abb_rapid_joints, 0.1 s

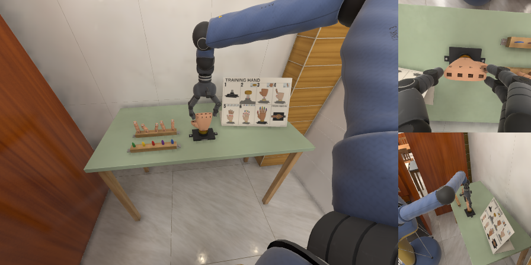R joints 127 39 -124 106 -73 25 74, 749 -264 152, -1 0 -100, 20 98 0, 94, tips 0 -59 176, 15 58 178, -15 58 178. Torso joints 495. Base. Head -18 39. Camera 137 -32 561, 73 -24 -64, -32 -95 0
MoveAbsJ [127.4,38.9,-124.5,106.2,-73.3,24.7,73.9], vmax, fine, tool0;
g_MoveTo 94.2;
Set_thumb [0.0,-58.8,176.1];
Set_index [15.2,58.1,177.9];
Set_middle [-15.2,57.7,177.9];
Set_torso [495.4];
Set_base [0.0,0.0,0.0];
Set_head [-18.5,39.3];

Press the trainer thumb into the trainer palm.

MoveAbsJ [128.5,38.8,-123.9,105.7,-74.5,26.0,73.4], vmax, fine, tool0;
g_MoveTo 94.0;
Set_thumb [0.0,-58.7,176.2];
Set_index [15.2,58.0,178.0];
Set_middle [-15.2,58.1,177.8];
Set_head [-18.4,39.2];
